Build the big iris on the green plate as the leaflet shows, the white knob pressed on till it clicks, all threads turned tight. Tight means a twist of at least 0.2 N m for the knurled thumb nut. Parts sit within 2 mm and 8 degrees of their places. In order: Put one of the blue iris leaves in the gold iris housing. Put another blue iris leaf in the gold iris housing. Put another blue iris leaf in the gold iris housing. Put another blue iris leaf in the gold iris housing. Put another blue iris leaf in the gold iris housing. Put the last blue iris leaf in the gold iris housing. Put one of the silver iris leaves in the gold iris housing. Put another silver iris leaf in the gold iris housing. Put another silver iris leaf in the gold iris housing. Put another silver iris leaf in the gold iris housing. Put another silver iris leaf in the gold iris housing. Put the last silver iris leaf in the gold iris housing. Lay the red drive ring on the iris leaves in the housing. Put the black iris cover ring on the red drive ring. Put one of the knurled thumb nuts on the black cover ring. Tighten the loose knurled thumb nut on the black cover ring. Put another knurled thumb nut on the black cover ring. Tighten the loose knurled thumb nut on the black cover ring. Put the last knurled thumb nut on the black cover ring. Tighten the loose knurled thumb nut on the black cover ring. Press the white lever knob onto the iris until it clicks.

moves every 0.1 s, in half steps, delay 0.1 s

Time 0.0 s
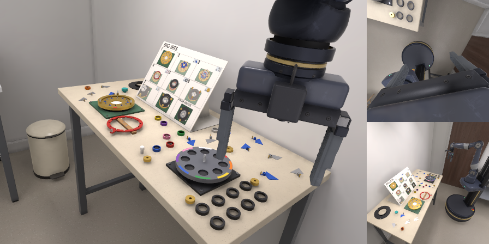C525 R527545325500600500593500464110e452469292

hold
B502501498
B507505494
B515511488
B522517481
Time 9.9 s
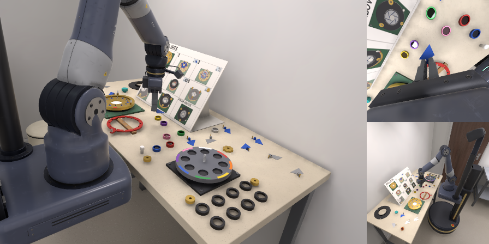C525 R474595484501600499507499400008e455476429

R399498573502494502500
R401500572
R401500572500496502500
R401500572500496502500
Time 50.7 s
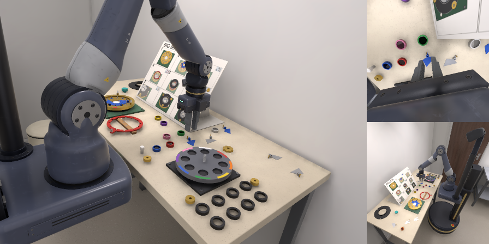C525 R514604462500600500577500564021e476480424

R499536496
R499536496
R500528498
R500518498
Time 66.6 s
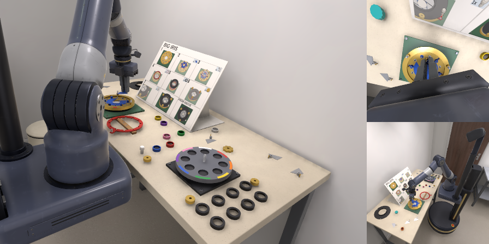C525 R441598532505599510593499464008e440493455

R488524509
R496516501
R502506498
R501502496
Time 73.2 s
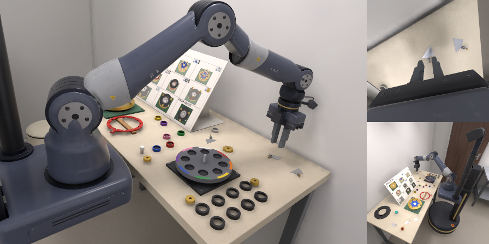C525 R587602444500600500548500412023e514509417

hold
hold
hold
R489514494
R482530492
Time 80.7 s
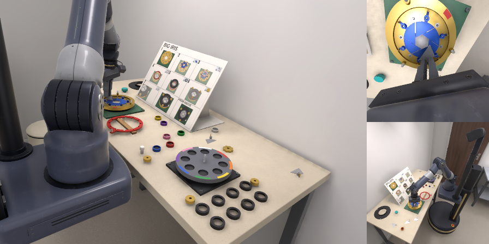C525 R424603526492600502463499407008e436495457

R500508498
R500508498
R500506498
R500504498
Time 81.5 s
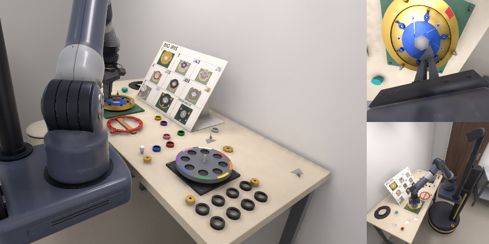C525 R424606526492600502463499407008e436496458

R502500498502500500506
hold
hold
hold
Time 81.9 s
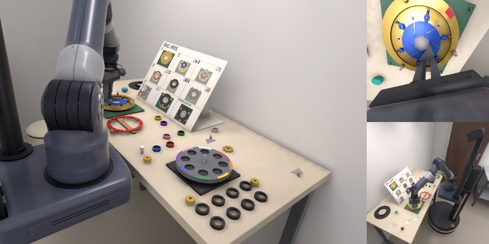C525 R424606526493600503463500407014e436496458

hold
R500494498
R500486498
R496472501
R490462502498504500503
R472458504498514498500
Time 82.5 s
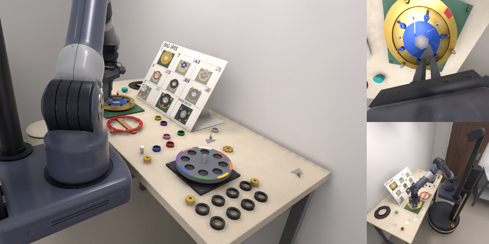C525 R424602527493600503463500407014e435494456

R451460510497524497504
R428474517497536495500
R412488521497544495500
R414504518497542495500
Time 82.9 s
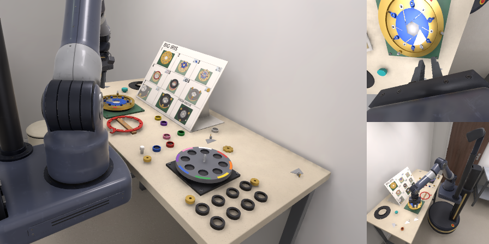C525 R411595530496600501444499417019e427496457

R428516515497536495500
R453524510499524496500
R475528505500514498503
R488524502
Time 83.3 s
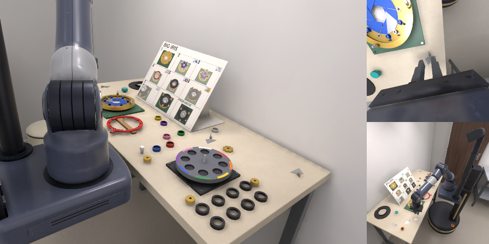C525 R397599533500600500426500433019e420503461

R496518499
R500508498
hold
hold
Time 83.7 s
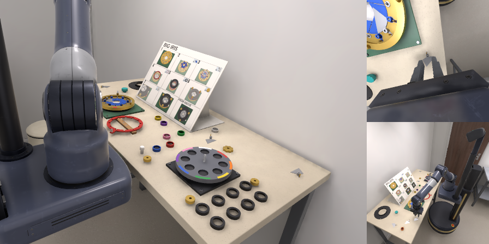C525 R396602533500600500425500434022e419504462

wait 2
R502514498500502500500
R502528498
R502538500
R500536500502500500500
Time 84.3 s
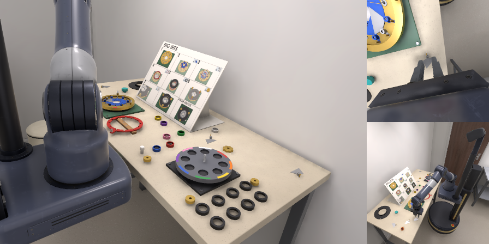C525 R396607533500600500424500435022e419507464

R500530498
R500516498
R502506498
R502502498
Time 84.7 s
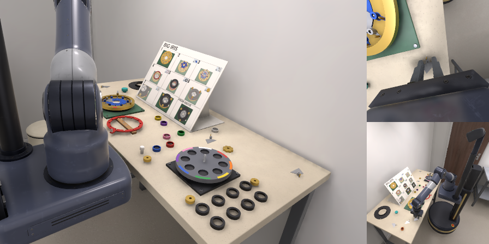C525 R396612533500600500424500435022e419509465

hold
R500498500500500500478
hold
hold
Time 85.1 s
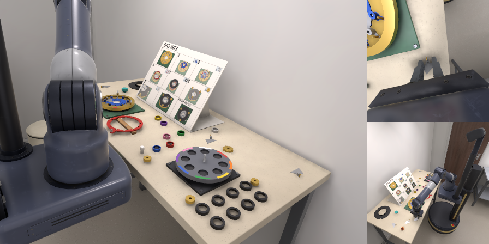C525 R396612533500600500424500435015e418509465

hold
hold
hold
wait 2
R502484498
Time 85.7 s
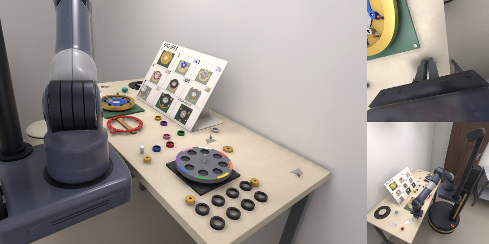C525 R396612533500600500424500435008e418509465

R502466498
R507444496500498500500
R519432492500496500500
R544434485500490500500
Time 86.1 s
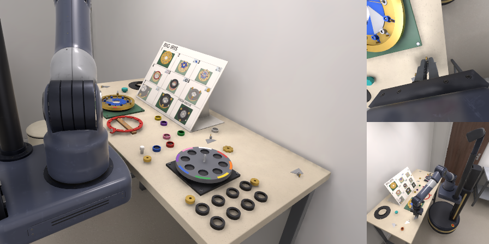C525 R398602533500600501425500433008e420503461

R567448478500482500500
R591470468500476500500
R611488462500472500500
R618498461498470500500
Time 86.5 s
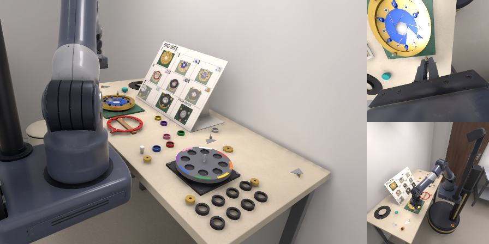C525 R417595527500600501438500422008e431493454

R614500461498470500500
R607506463500472500500
R593512468500476500500
R567520478500482498500
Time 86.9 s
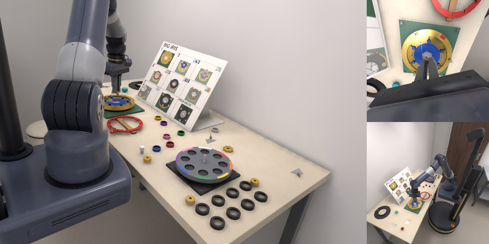C525 R441596519499600500456500410008e442488450

R542524485502490498500
R519524492
R505518497500498500500
hold
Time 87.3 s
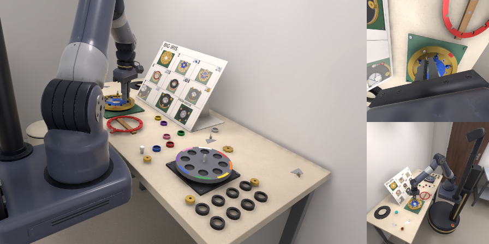C525 R446602518500600500460500408008e444490452

hold
R500498498
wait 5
R500502498
R500506498
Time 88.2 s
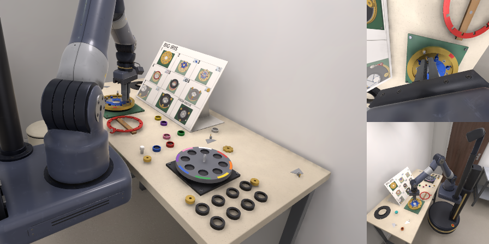C525 R446602518500600500460500408008e444490452

R500508498
R500510498
R500510498
R500510498
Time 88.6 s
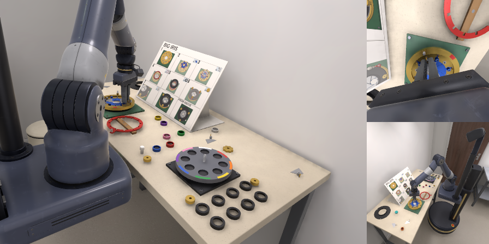C525 R446604518500600500460500408008e444491453

R502508498
R502504498
hold
R500500498
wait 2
R500500498500500500510
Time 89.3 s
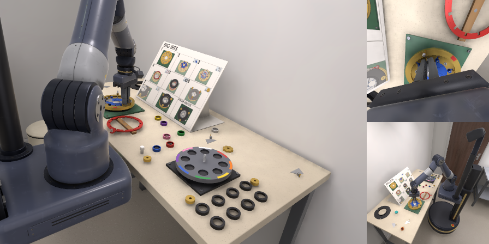C525 R446606518500600500460500408008e444491454

R500500498500500500506
hold
hold
hold
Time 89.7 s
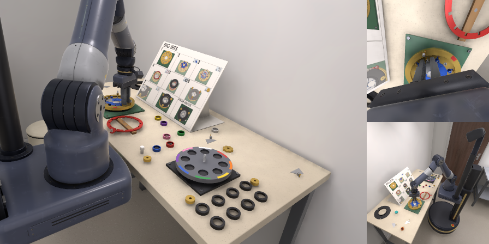C525 R446606518500600500460500408014e444492454

hold
R502492498
R502484498
R505472495
R514460489500504500500
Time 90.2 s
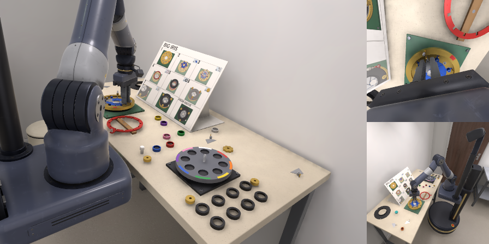C525 R446603517500600500460500408014e444490452

R534456476500508500500
R554460464500512500500
R575474449500518500500
R591490440500522500500
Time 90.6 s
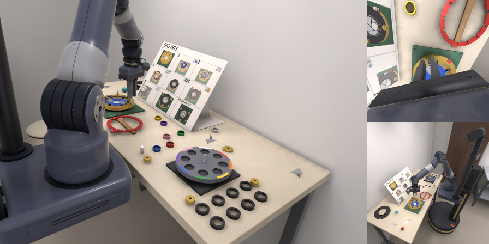C525 R458595510500600500452500412014e449484444

R598498434500522500500
R598498434500522500503
R598498434500524500500
R600498432500524498500
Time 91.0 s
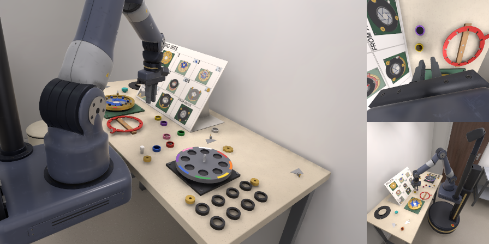C525 R480595496499600501437500422017e458480436

R598500432500522498500
R598500434500522500500
R600500434498524500500
R600498432498524498500
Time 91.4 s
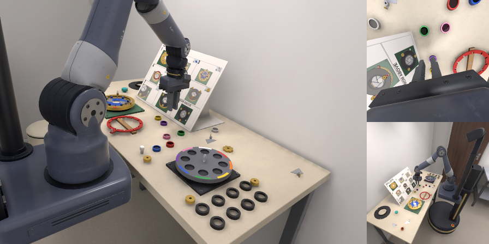C525 R502595482499600501424500435017e468479429

R598498434500522498500
R598500434500522498500
R600500434500524498500
R600498434500524500500
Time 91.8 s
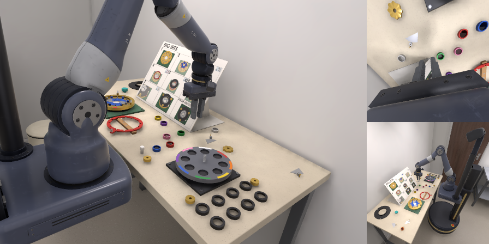C525 R524595467500600501414500449017e478481424

R598498434500524500500
R600500434498524498503
R598500434498522498500
R598500434500522498500
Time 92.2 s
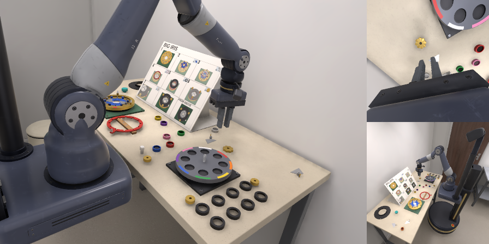C525 R547595453499600500406499466020e489485419

R598498432500524498500
R598498434500524500500
R600500434500524500500
R598500434500522498500
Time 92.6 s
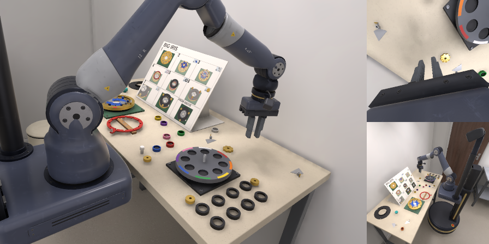C525 R569595439499600500401499483020e502493413

R598500432500522498500
R595500435500524500500
R586508443500522500500
R575516449500518498503
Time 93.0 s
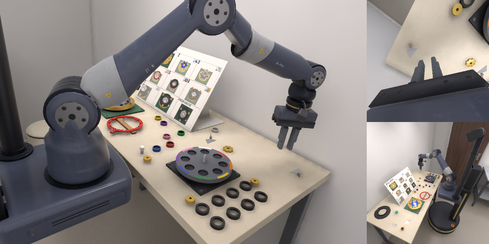C525 R590596425499600501400499501020e514506407

R552524464498512498500
R530526479500506498500
R514524491500504498500
R503518495
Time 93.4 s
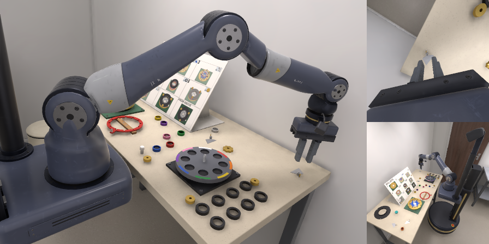C525 R599601419499600500400499507023e520515405

R498508500
hold
hold
hold
hold
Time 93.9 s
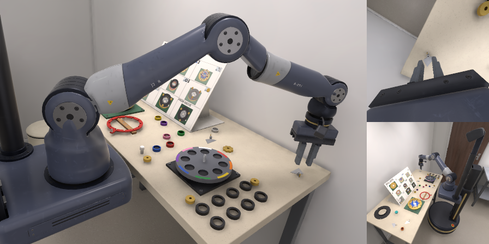C525 R599603420500600500400500507023e521515405

hold
hold
R496498499
hold
R496498501
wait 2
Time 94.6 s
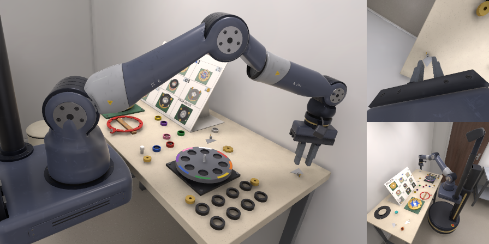C525 R598603420500600500400500507023e520515405

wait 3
R498512498
R500528498502498500500
R500536498
R498536500
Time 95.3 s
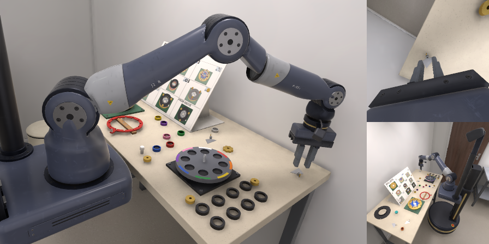C525 R598607420500600501400500506023e522517405

R498528500
R498516498
R498506498
hold
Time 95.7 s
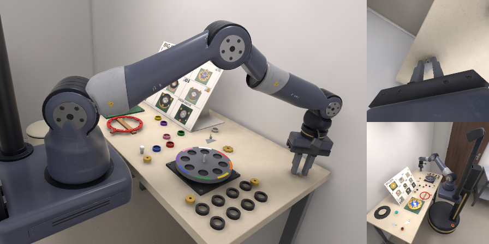C525 R598612420500600501400500506023e522519405

R498500500500500500477
hold
hold
hold
